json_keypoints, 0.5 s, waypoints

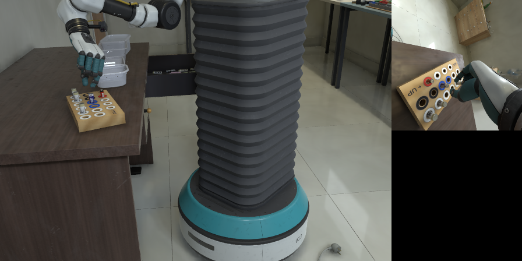R 574 -135 824, 34 2 -94, -6 100 0, 10, tips 16 29 125, 15 64 126, 6 44 74, -10 42 63, -22 40 58. Base. Camera 1106 797 1141, -65 -63 -42, -68 73 -3
{"arm": {"points": [533.2, -137.5, 936.9, 574.5, -149.4, 823.9, 572.8, -119.9, 824.0], "thumb": [15.5, 29.3, 124.7], "index": [15.2, 64.2, 125.7], "middle": [6.3, 43.5, 74.2], "ring": [-10.5, 41.9, 63.5], "little": [-21.8, 39.6, 58.1]}, "base": [0.0, 0.0, 0.000]}

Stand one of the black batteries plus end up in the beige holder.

{"arm": {"points": [480.3, -182.0, 967.5, 517.0, -213.9, 856.7, 516.4, -183.9, 852.0], "thumb": [15.9, 29.2, 124.7], "index": [15.2, 65.0, 125.7], "middle": [6.2, 43.6, 74.6], "ring": [-10.4, 40.6, 65.8], "little": [-21.7, 39.6, 59.5]}, "base": [-0.1, 0.1, 0.000]}
